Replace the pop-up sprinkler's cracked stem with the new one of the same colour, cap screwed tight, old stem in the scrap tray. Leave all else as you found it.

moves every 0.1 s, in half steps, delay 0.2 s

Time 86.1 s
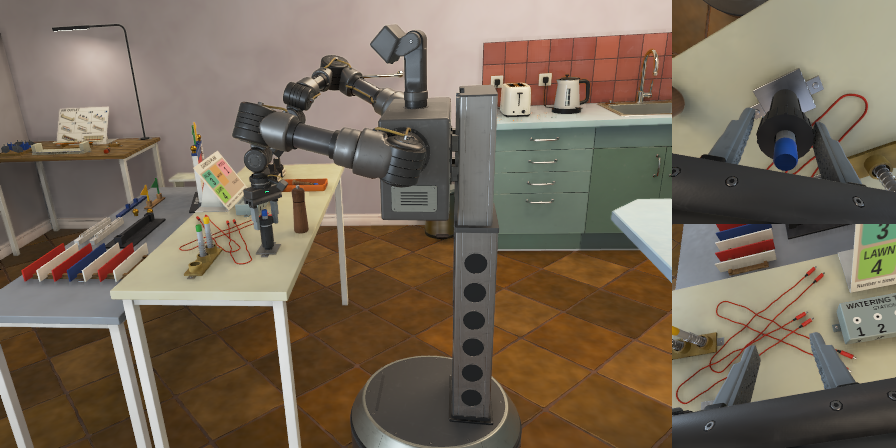C521 R426619709432573505508500600054e499548757 L440653654500600500442500419060e450563597

L500500500500500500477
hold
hold
hold
hold
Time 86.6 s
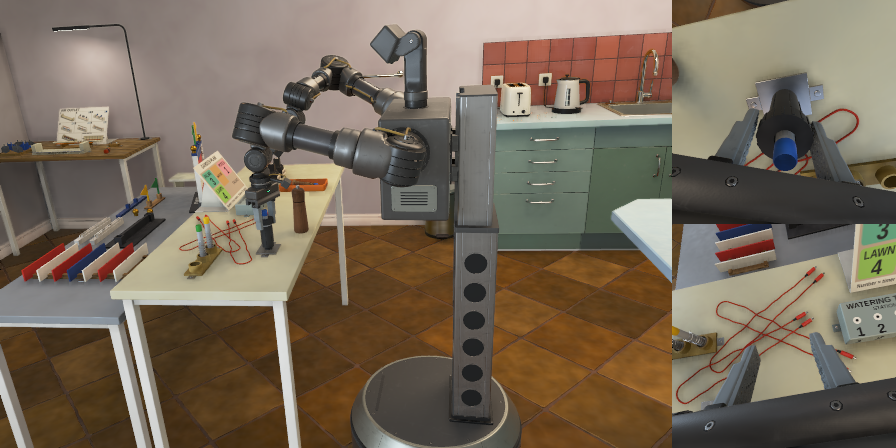C521 R426619709432573505508500600054e499548757 L440653654500600500449500414047e450563597

hold
L503500501500546500500
L503500501500594500500e507478506
L503500501500616500500
L503500501500616500500e511472510
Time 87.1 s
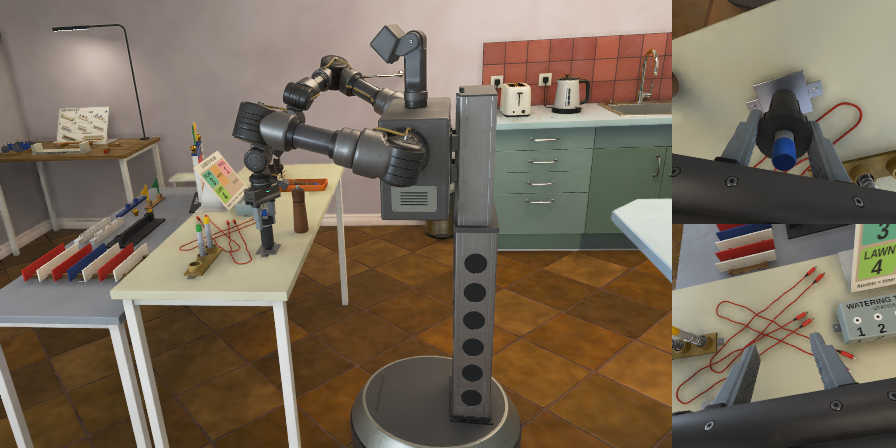C521 R426619709432573505508500600054e498548757 L440653654500600500432500427047e450562598

L503500501500616500500
L503500501502618499500
L503500501502618499500e513470509
L503500501500618500500
L503500501500620500500
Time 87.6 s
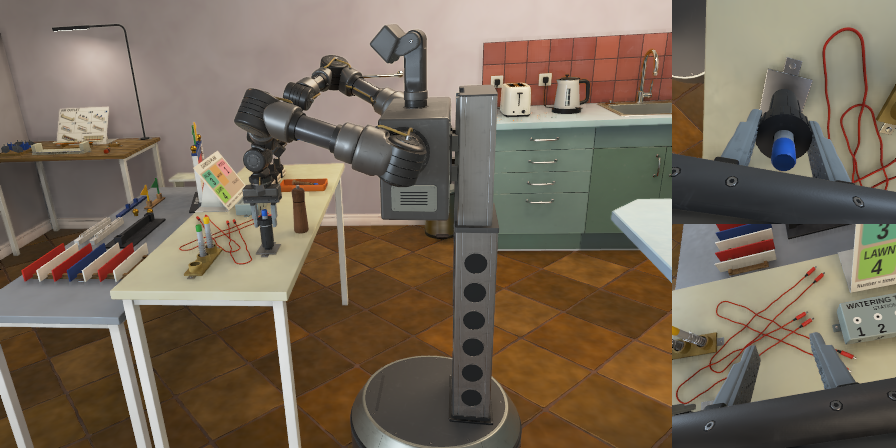C521 R426619709432573505508500600054e498548757 L440653654500600500405500531047e453554600

L503500501502618499500
L504500500502616499500
L504500500502616499500e506490504
L504500500502616499500e499500498
L504500500502618499500e495506494
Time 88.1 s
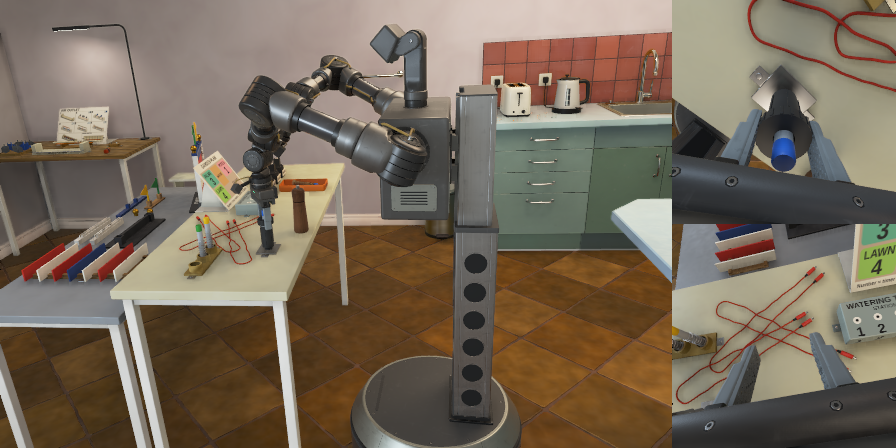C521 R426619709432573505508500600054e498548757 L440653654500600500479500598047e457549603

L504500500502618499500e497502495
L504500500502618499500e497502495
L504500500502616499500e497502495
L504500500502616499500e498500496
L504500498502616499500e498500496
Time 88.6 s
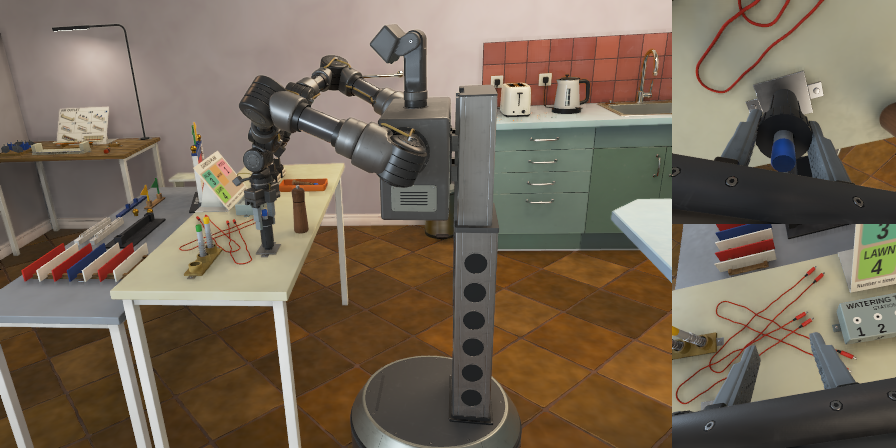C521 R426619709432573505508500600054e498548757 L440653654500600500574500568047e456549603

L504500498502618499500e499500498
L504500498500616500500e499500498
L504500498500616500500e499500498
L504500498499618498500e497504499
L504500498500616500500e496504497
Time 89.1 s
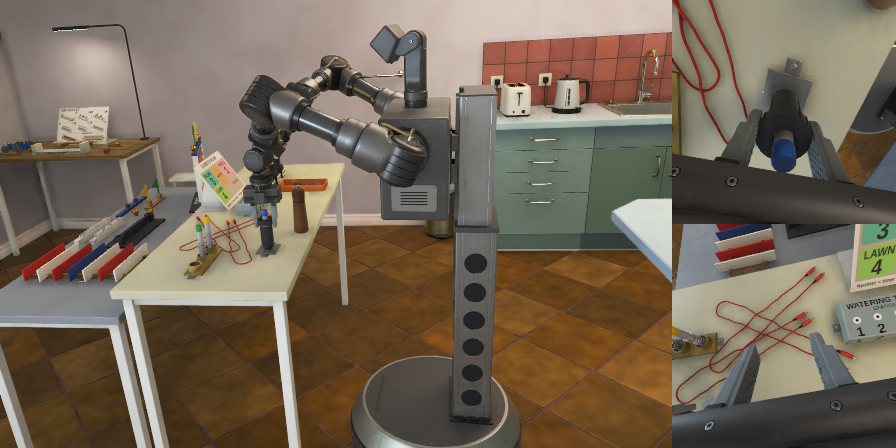C521 R426619709432573505508500600054e498548757 L440653655500600500596500471047e457549603

L502500499500616500500e497502495
L502500499500616500500e501500502
L502500499500616500500
L502500499500610500500
L502500499500570500500
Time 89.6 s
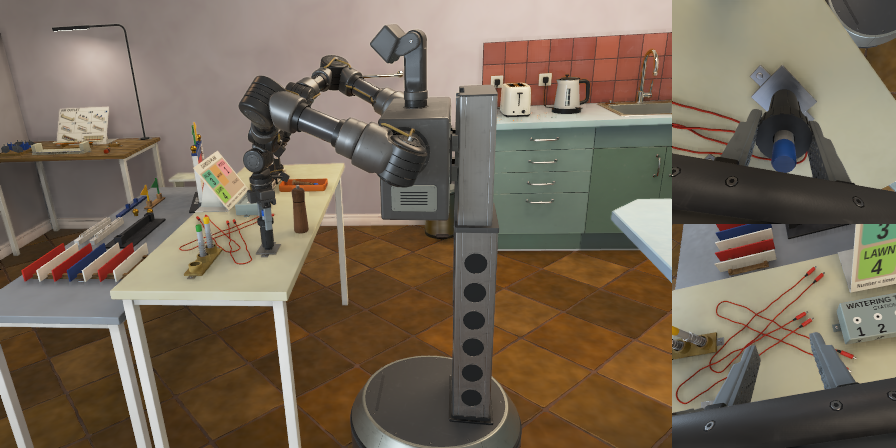C521 R426619709432573505508500600054e498548757 L440653654500600500523500403047e457549603

L502500499500528500500
hold
hold
L502498499500500500514
hold
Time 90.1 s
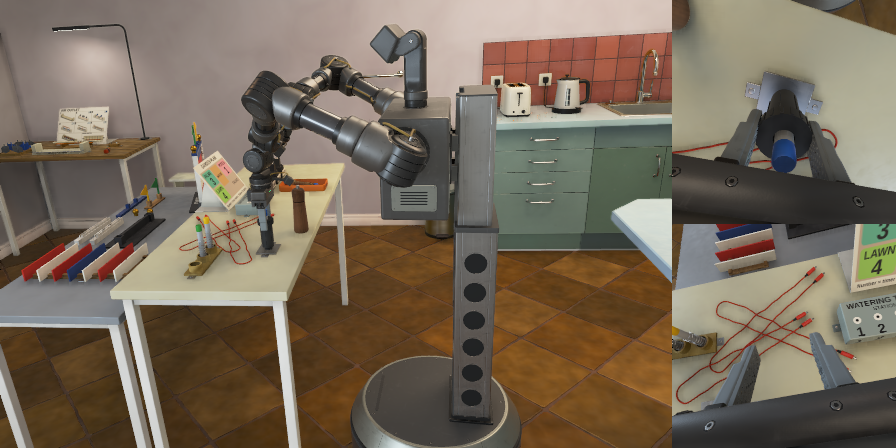C521 R426619709432573505508500600054e498548757 L440653654500600500491500400047e458547605

hold
L500500500500498500500
L500500500500490500500
L500500500500454500500
L500500500500412500500
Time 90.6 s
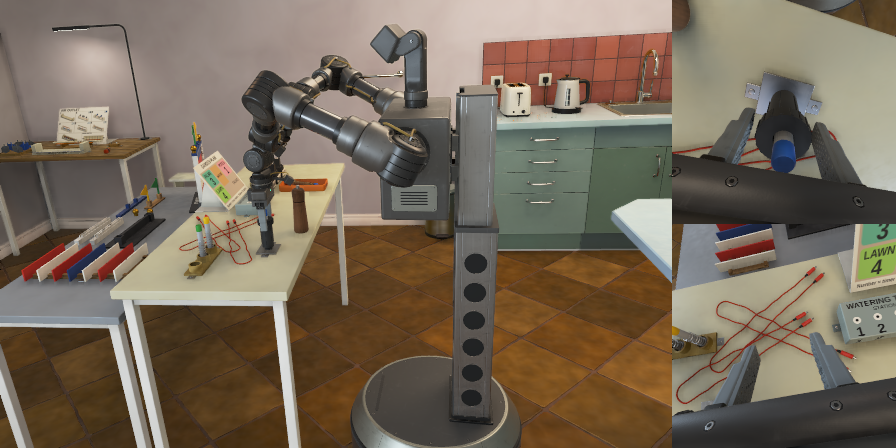C521 R426619709432573505508500600054e498548757 L440653654500600500494500400061e458547604

L500500500500388500500
L500500500500384500500
L500500500500384500500
L500500500500382500500
L500500500500384500500
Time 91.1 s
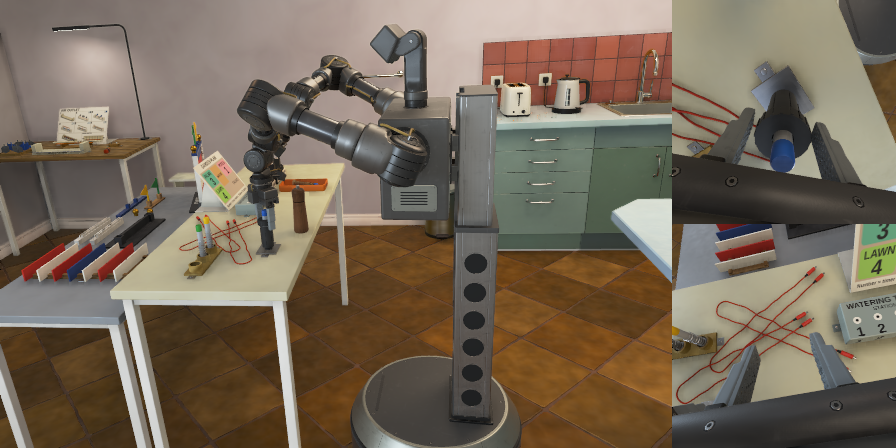C521 R426619709432573505508500600054e498548757 L440653654500600500575500434061e454553601

L500500500500384500500
L500500500500384500500
L500500500500384500500
L500500500500384500500e492522493
L502500499499384498500e495518498
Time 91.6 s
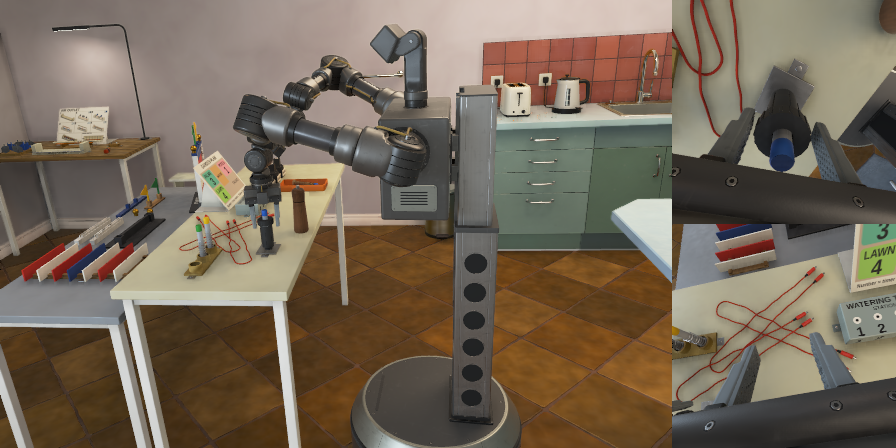C521 R426619709432573505508500600054e498548757 L440653654500600500595500532061e451560598

L500500500500384500500e499502498
L500500500500384500500
L500500500500382500500e500498500
L502500499499384498500e500498500
L500500500500384500500e501498502
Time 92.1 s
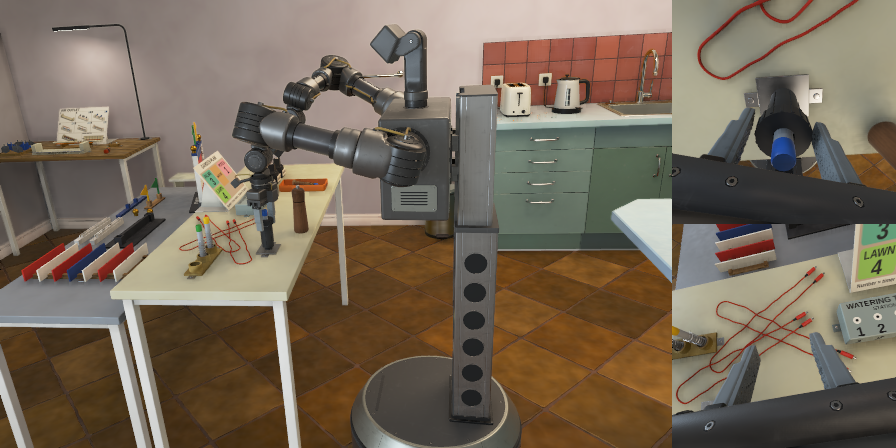C521 R426619709432573505508500600054e498548757 L440653654500600500521500598061e450563597

L500500500500384500500e500502500
L500500500500382500500e501498502
L502498499499384498500e500502500
L502500499499384498500e501500502
L500500500500384500500e501498502
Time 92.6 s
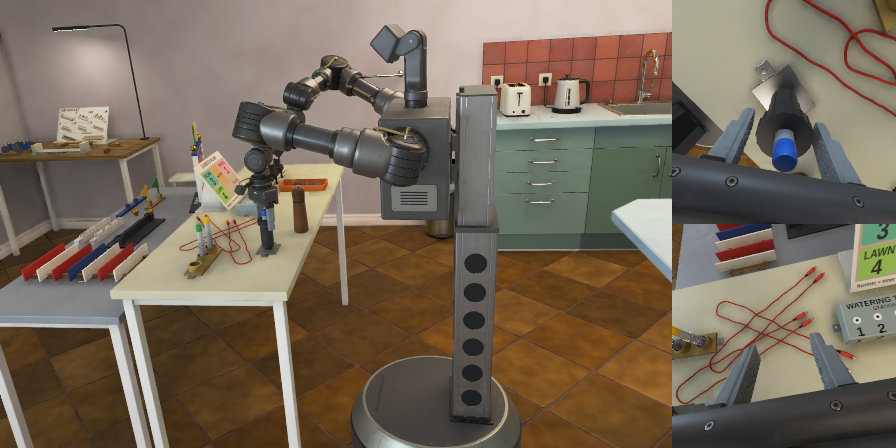C521 R426619709432573505508500600054e498548757 L440653654500600500426500568061e450563597

L500500500500382500500e500496500
L500500500500382500500e500498500
L500500500499384498500e500502500
L500498500500386500500e500500500
L502500499500384500500e500502500
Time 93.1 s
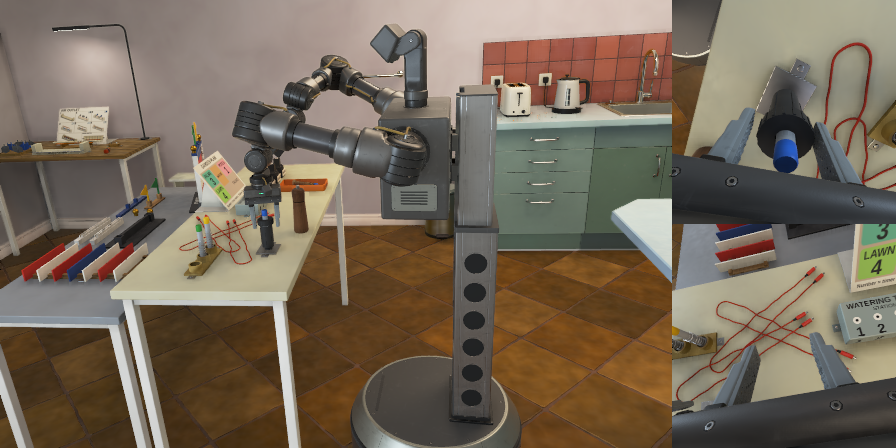C521 R426619709432573505508500600054e498548757 L440653654500600500404500471061e450562598

L500500500500390500500
L500500500499430498500
L499500498500470500500
L500500500
L502498499500500500476
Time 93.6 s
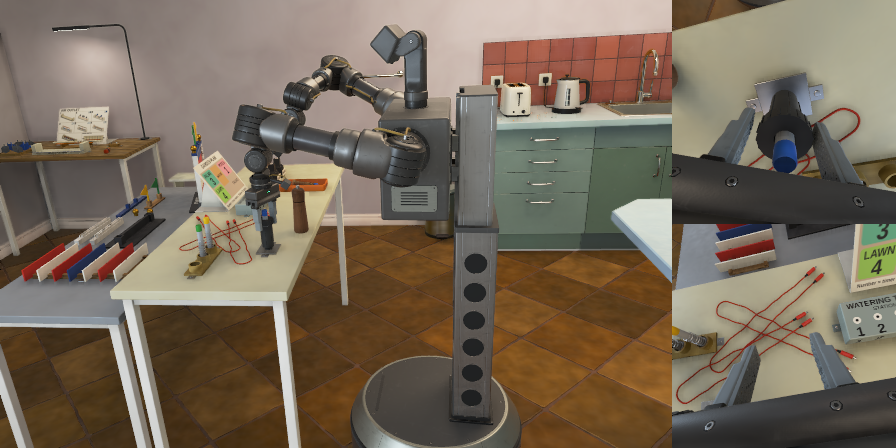C521 R426619709432573505508500600054e499548757 L440653654500600500448500414061e450564597

L500498500
hold
hold
hold
hold
L499500503500548500500
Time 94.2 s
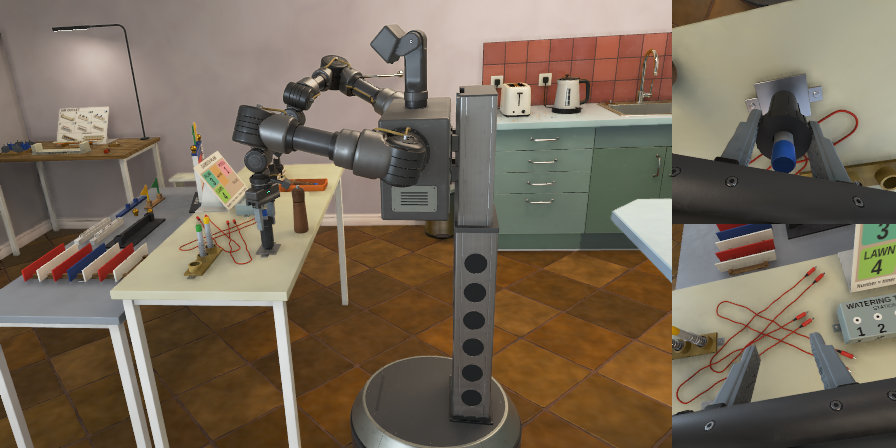C521 R426619709432573505508500600054e499548757 L440653654500600500449500414047e450564597

L499500503500594500500e507478506
L501500502502616499500
L501500502500618500500e511470508
L502500504500618500500
L502500504502618499500e513470509
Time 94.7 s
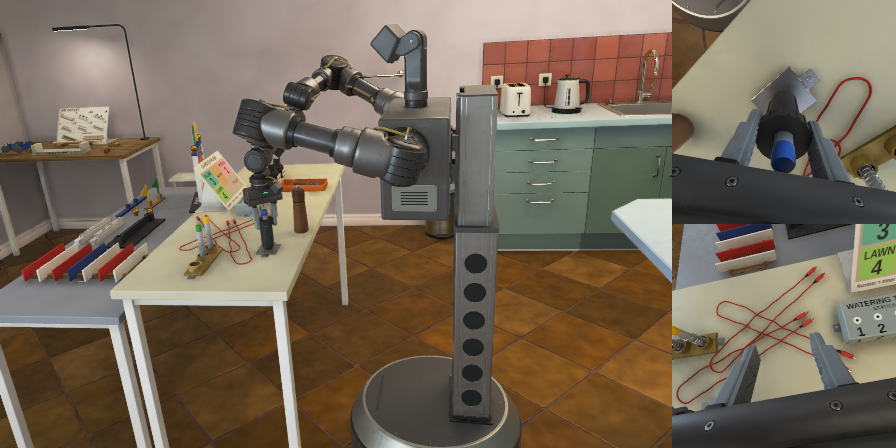C521 R426619709432573505508500600054e498548757 L440653654500600500405500470047e451560598

L502500504502616499500
L504500503502616499500
L504500503502618499500e515472513
L506500504502618499500
L505500502502618499500e511480508
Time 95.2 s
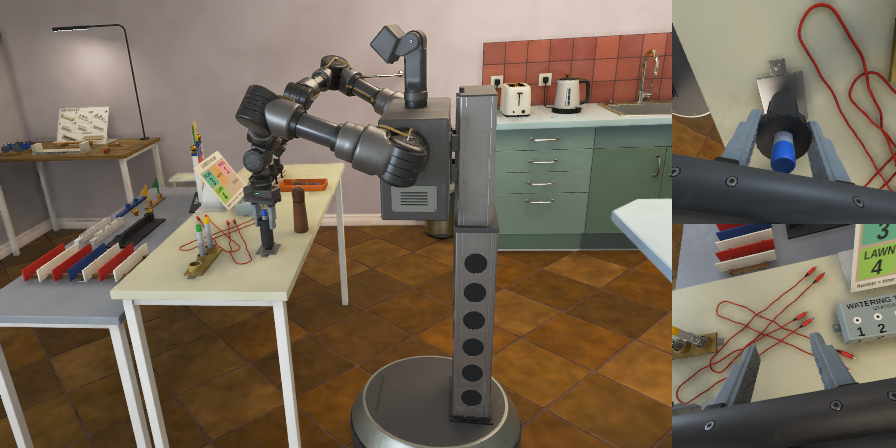C521 R426619709432573505508500600054e498548757 L440653654500600500426500567047e454552601

L505500502500618500500e504492505
L507500501500618500500e500500500
L507500501502616499500
L507500501500618500500e500500500
L506500499500618500500e496504497
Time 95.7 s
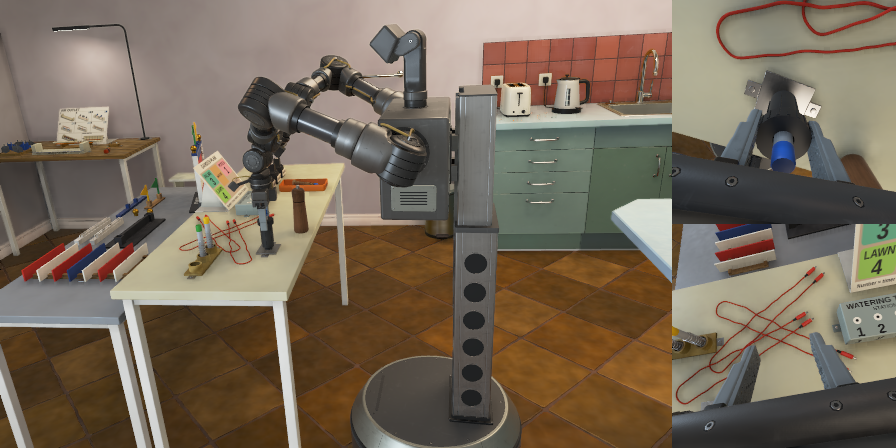C521 R426620709432573505508500600054e498548757 L439653654500600500510500599047e456550603

L506500499502618499500
L505500497500616500500e499500498
L505500497500616500500
L505500497500618500500e498502496
L505500496500616500500e495506494
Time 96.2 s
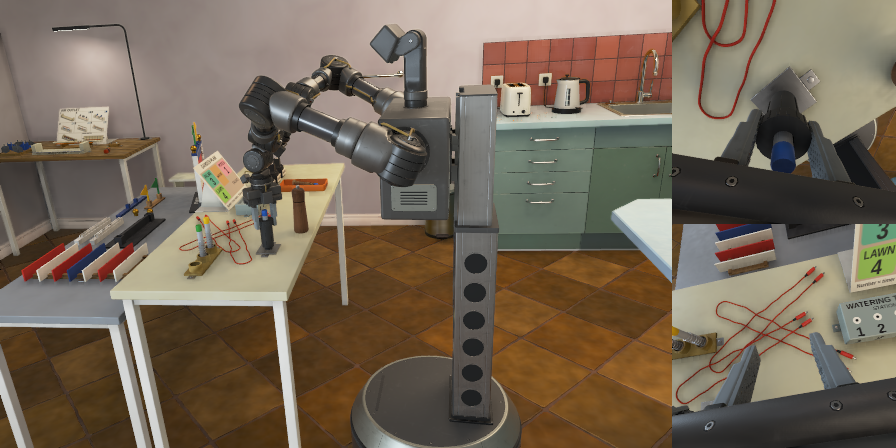C521 R426619709432573505508500600054e499548757 L440653655500600500595500532047e456549603

L505500496500616500500e496504495
L503500496500616500500e499500498
L503500496500616500500e499500498
L501500497500616500500e502498499
L501500497500618500500
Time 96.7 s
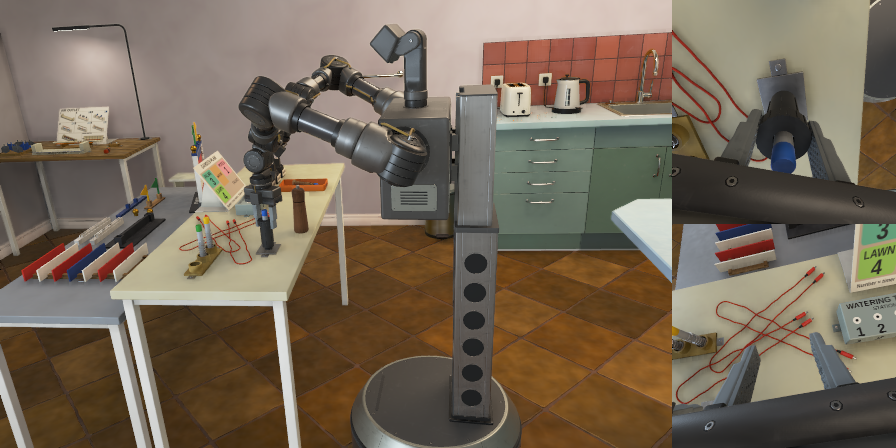C521 R426619709432573505508500600054e498548757 L440653655500600500576500435047e456550603

L501500497500616500500
L499500498500608500500
L499500498500570500500
L499500498500528500500
hold
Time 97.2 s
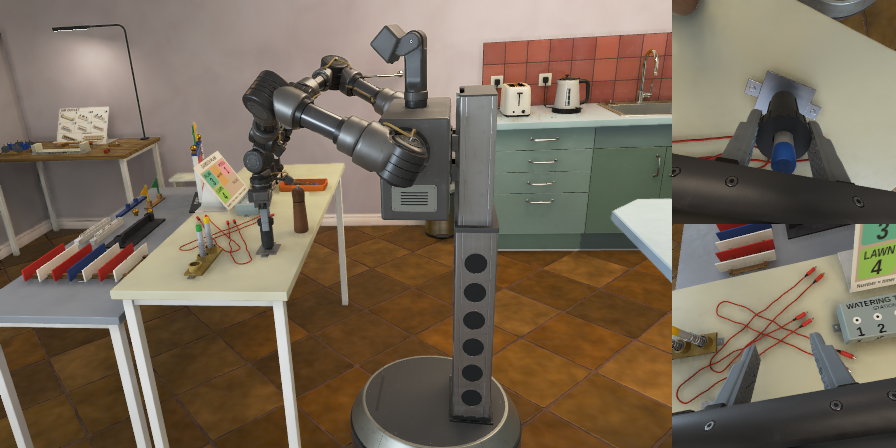C521 R426619709432573505508500600054e499548757 L441653654500600500494500400047e459546605

hold
L500500500500500500514
hold
hold
hold
L500500500500492500500
